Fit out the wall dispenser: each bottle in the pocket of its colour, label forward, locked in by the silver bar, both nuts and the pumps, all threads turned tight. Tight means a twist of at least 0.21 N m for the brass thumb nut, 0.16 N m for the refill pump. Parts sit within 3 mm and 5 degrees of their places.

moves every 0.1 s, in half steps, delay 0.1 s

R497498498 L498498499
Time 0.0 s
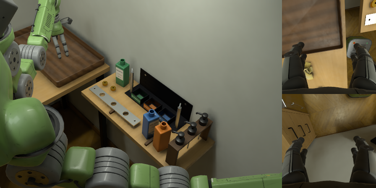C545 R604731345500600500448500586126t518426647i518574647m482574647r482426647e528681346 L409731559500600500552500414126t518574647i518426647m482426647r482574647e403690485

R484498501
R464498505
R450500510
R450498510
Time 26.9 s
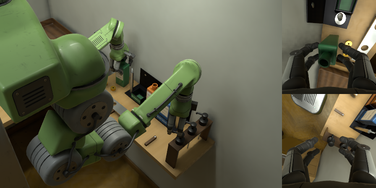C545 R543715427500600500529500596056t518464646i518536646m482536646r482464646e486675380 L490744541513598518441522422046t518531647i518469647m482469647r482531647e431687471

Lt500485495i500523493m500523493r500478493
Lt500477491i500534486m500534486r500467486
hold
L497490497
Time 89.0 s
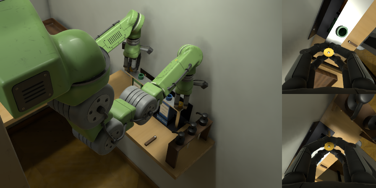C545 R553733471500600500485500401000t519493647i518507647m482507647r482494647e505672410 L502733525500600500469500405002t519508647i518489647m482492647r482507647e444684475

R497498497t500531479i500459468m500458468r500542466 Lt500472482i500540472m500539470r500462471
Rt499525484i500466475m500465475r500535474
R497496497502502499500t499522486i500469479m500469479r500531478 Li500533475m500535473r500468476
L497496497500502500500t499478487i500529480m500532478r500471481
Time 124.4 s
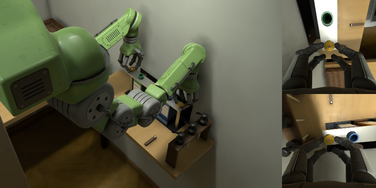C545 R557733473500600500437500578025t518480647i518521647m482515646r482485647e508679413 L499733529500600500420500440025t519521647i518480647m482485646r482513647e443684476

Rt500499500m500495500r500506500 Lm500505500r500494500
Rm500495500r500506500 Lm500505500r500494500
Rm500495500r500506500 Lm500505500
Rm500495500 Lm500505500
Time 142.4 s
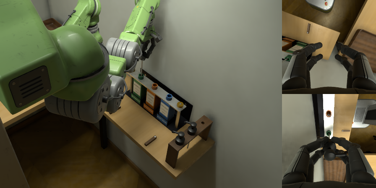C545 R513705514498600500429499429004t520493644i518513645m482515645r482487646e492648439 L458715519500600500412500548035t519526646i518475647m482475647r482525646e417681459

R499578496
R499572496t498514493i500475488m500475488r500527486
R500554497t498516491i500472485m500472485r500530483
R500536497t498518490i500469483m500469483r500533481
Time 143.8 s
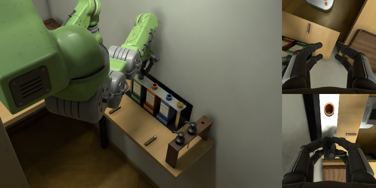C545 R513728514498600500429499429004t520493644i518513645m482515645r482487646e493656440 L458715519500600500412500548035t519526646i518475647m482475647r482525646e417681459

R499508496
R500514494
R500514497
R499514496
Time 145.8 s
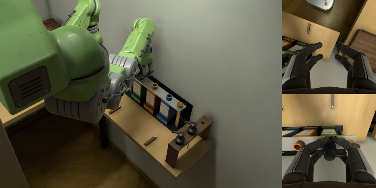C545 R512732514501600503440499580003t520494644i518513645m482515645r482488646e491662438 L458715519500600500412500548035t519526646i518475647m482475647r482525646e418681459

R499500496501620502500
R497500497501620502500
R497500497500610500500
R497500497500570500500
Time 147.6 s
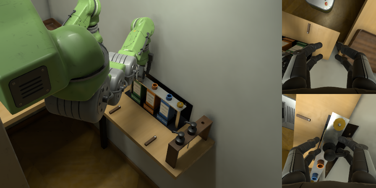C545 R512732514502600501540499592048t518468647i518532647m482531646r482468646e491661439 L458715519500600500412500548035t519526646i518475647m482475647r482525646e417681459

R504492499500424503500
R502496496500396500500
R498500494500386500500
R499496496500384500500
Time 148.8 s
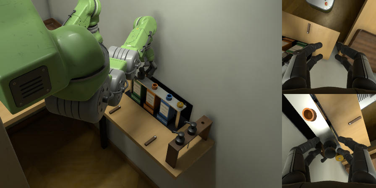C545 R513731515500600501405500468047t518469647i518531647m482531646r482469646e492656440 L458715519500600500412500548035t519526646i518475647m482475647r482525646e417681459

R499498496500386500500
R499500496500406500500
R496504493500444500500
R495504491502476499500
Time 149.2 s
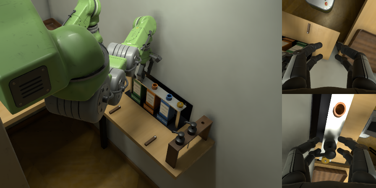C545 R513732515500600500451500413047t518469647i518531647m482531646r482469646e492654441 L458715519500600500412500548035t519526646i518475647m482475647r482525646e417681459

R496502493
hold
hold
hold
Rt500505500i500495500m500495500r500505500
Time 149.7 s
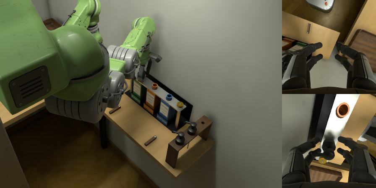C545 R512733514501600500456501410047t518469647i518531647m482531646r482469646e492656440 L458715519500600500412500548035t519526646i518475647m482475647r482525646e417681459

hold
Rt500505500i500495500m500495500r500505500
Rt500505500i500495500m500495500r500505500
Rt500505500i500495500m500495500r500505500
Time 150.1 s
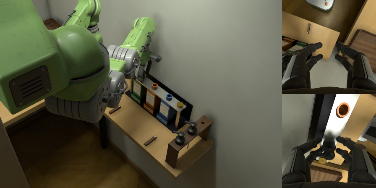C545 R512733514501600500456501410037t518474647i518526647m482526646r482473646e492655440 L458715519500600500412500548035t519526646i518475647m482475647r482525646e417681459

Rt500505500i500495500m500495500r500505500
Rt500505500i500495500m500495500r500505500
Rt500505500i500495500m500495500r500505500
Rt500505500i500495500m500495500r500505500
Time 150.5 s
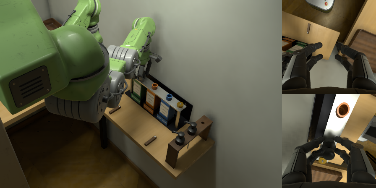C545 R512733514501600500456501410025t518480647i518521647m482521646r482479646e492656440 L458715519500600500412500548035t519526646i518475647m482475647r482525646e417681459

Rt500505500i500495500m500495500r500505500
Rt500505500i500495500m500495500r500505500
Rt500501500i500495500m500495500r500505500
Ri500500499m500499500r500505500
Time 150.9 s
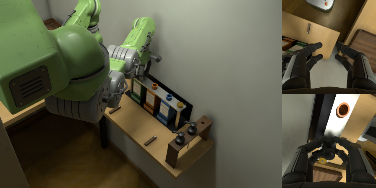C545 R512733514501600500456501410016t518484647i518517647m482516647r482485647e492655440 L458715519500600500412500548035t519526646i518475647m482475647r482525646e417681459

Rt500506498i500493498m500493498r500506498
Rt500516494i500481492m500482492r500518492
Rt500520491i500473487m500474487r500524487
R499498496501502502500
R499498496501508502500r500522489
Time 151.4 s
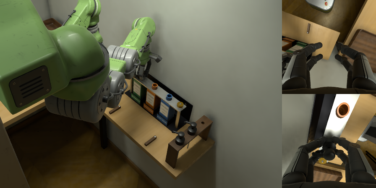C545 R512733514501600500456501410011t519487646i518514646m482513646r482488646e492656440 L458715519500600500412500548035t519526646i518475647m482475647r482525646e417681459

R499496496500522500500i500476488
R499496496500540500500
R499496496500564500500
R499496496501590502500
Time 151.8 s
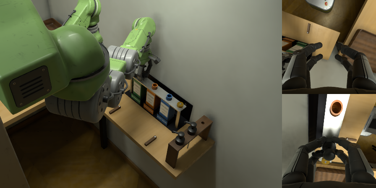C545 R512733514500600500437500422011t519487646i518514646m482513646r482488646e492656440 L458715519500600500412500548035t519526646i518475647m482475647r482525646e417681459

R499496496501604502500
R499496496500610500500t499518491i500474487m500475487r500523488
R499496496500610500500t499520490i500471485m500472485r500527486
R499496496500610500500t499522488i500468482m500469482r500529483
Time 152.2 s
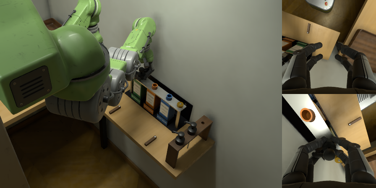C545 R512733514500600500401500488011t519487646i518514646m482513646r482488645e492657440 L458715519500600500412500548035t519526646i518475647m482475647r482525646e417681459

R499496496501610502500t499524487i500467481m500468481r500531482
R499496496503610500500
R499496496502610499500m500469482
R499496496500610500500
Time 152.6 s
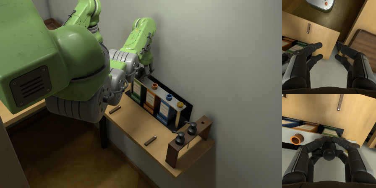C545 R512733514500600500423500564010t519487646i518514646m482512646r482488645e492659440 L458715519500600500412500548035t519526646i518475647m482475647r482525646e417681459

R497496497501610502500
R497496497501610502500
R497496497500610500500
R497496497500612500500
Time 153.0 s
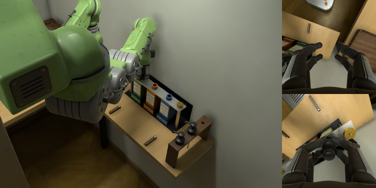C545 R512733514500600500493500600010t519487646i518513646m482512646r482488645e492659440 L458715519500600500412500548035t519526646i518475647m482475647r482525646e417681459

R497496497502586499500
R497496497502542499500
hold
hold
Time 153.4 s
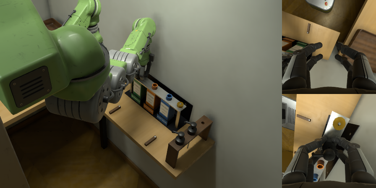C545 R512733514500600500542500591010t519488646i518513646m482512646r482488645e492660440 L458715519500600500412500548035t519526646i518475647m482475647r482525646e417681459

Rt499518491i501475487m501476487r501524487
Rt500506498i500491497m500491497r500509497
Rt500499500i500501500m500501500r500499500
Rt500499500i500501500m500501500r500499500
Rt500499500i500501500m500501500r500499500
Rt500499499i500501499m500501499r500499499
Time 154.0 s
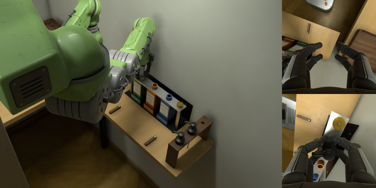C545 R512733514501600500542500591015t520485647i518516646m482515646r482485646e492660440 L458715519500600500412500548035t519526646i518475647m482475647r482525646e417681459

Rt500495500i500505500m500505500r500495500
Rt499487500i500513500m500513500r500487500
Rt499484500i500517500m500519500r500481500
Rt499489500i500511500m500513500r500485500
Rm500506500r500493500
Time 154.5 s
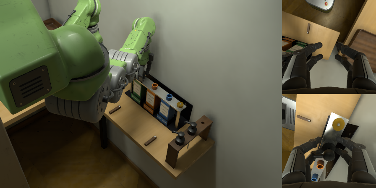C545 R512733514501600500542500591042t519471647i518528646m482529646r482471646e491659440 L458715519500600500412500548035t519526646i518475647m482475647r482525646e417681459

Rr500500501
Rr500502500
R499492490500492500500
R498486486500478500500r500501500
R499490487500442500500
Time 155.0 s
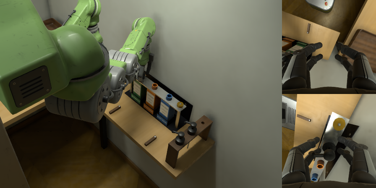C545 R512732514500600500540500592046t519469647i518531646m482531646r482469646e491660439 L458715519500600500412500548035t519526646i518475647m482475647r482525646e417681459

R501496492500404500500
R500498494500386500500
R500498497500384500500
R500498497500384500500
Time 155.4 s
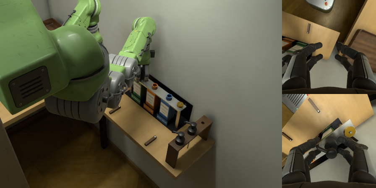C545 R512731513500600500480500598046t519469647i518531646m482531646r482469647e491662438 L458715519500600500412500548035t519526646i518475647m482475647r482525646e417681459

R499498496500382500500
R499498496500382500500
R499496496500382500500
R500498494499382498500
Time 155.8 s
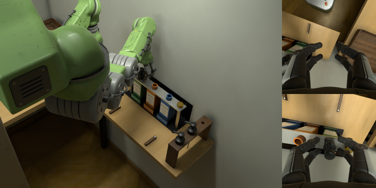C545 R512731513500600500412500548046t519469647i518531646m482531646r482469647e491661438 L458715519500600500412500548035t519526646i518475647m482475647r482525646e417681459

R499498496500384500500
R499498496500384500500
R500498497502382499500
R500498494502382499500
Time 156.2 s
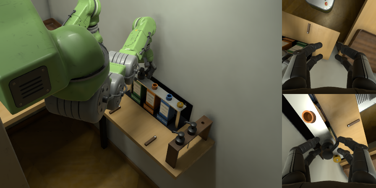C545 R512731513500600500407500464046t519469647i518531646m482531646r482469647e492660438 L458715519500600500412500548035t519526646i518475647m482475647r482525646e417681459

R499498496500390500500
R500502500500424500500
R500506506500460500500
hold
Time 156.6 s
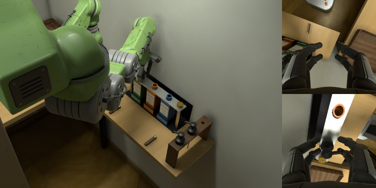C545 R512732513500600500457500410046t519469647i518531646m482531646r482469647e492658439 L458715519500600500412500548035t519526646i518475647m482475647r482525646e417681459

hold
R500498497502500499500
hold
hold
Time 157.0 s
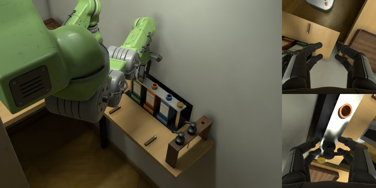C545 R512733514500600500462500407046t519469647i518531646m482531646r482469647e492656440 L458715519500600500412500548035t519526646i518475647m482475647r482525646e417681459

Rt500503500i500498500m500498500r500503500
Rt500505500i500496500m500496500r500505500
Rm500496500r500505500
Rt500505500i500496500m500496500r500505500
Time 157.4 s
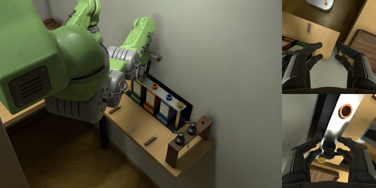C545 R512733514500600501462501407041t519472646i518529646m482529646r482472647e492656440 L458715519500600500412500548035t519526646i518475647m482475647r482525646e417681459

Rt500505500i500496500m500496500r500505500
Rt500505500i500496500m500496500r500505500
Rt500505500i500496500m500496500r500505500
Rt500505500i500496500m500496500r500505500
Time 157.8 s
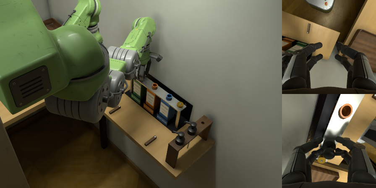C545 R512733514500600500462501407031t519478646i518524646m482525646r482478647e492656440 L458715519500600500412500548035t519526646i518475647m482475647r482525646e417681459

Rt500505500i500496500m500496500r500505500
Rt500505500i500496500m500496500r500505500
Rt500505500i500496500m500496500r500505500
Rt500505500i500496500m500496500r500505500
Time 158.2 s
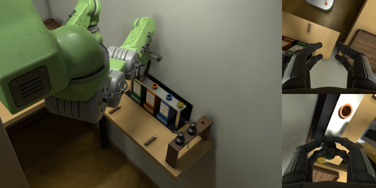C545 R512733514500600501462501407020t519484647i518520646m482520646r482483647e492656440 L458715519500600500412500548035t519526646i518475647m482475647r482525646e417681459

Rt500499500i500496500m500496500r500505500
R499498493t500499500i500501501m500496501r500505500
Ri500501500m500496500r500501499
Rm500495500r500500499
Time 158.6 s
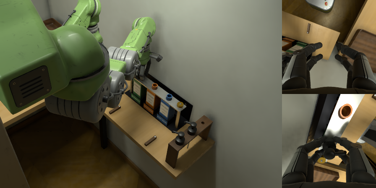C545 R512732514500600501462501407019t519484647i518519647m482517647r482486647e492657440 L458715519500600500412500548035t519526646i518475647m482475647r482525646e417681459

Rt500506498i500492498m500493498r500509497
Rt500515494i500479492m500481492r500523490
Rt500523488i500468483m500470483r500534481
Rt500522489i500470484r500533481
Rt499518491i500474487m500474486r500529484
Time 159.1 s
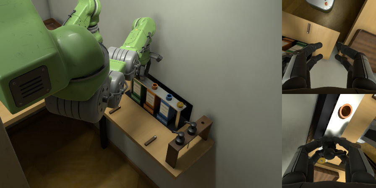C545 R512733514500600500462501407012t519487646i518515646m482513646r482488646e492657440 L458715519500600500412500548035t519526646i518475647m482475647r482525646e417681459

R499496496500506500500t499516493i500476489m500478489r500526487
R499496496500514500500t499515493i500477490m500479490r500524488
R499496496500532500500
R500496494500552500500
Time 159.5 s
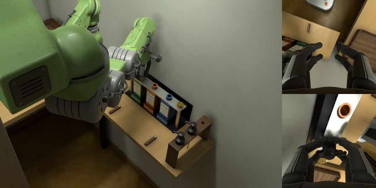C545 R512733514500600500458500409012t520487646i518515646m482512645r482489646e492657440 L458715519500600500412500548035t519526646i518475647m482475647r482525646e417681459

R500496494501578502500
R499496496501600502500t499516492i500475488m500478488r500526486
R499496496500610500500t498518491i500472486m500474486r500529484
R498498494500612500500t498521489i500469483m500471483r500532481
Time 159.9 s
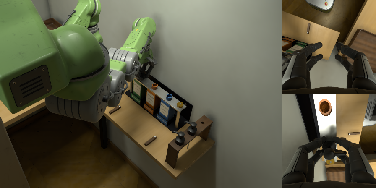C545 R512733514500600500417500444012t520487646i518515646m482512645r482489646e492658440 L458715519500600500412500548035t519526646i518475647m482475647r482525646e417681459

R498498494500612500500t498522489i500468482m500470483r500533480
R498496494501612502500
R498496494501614502500
R498496494500614500500
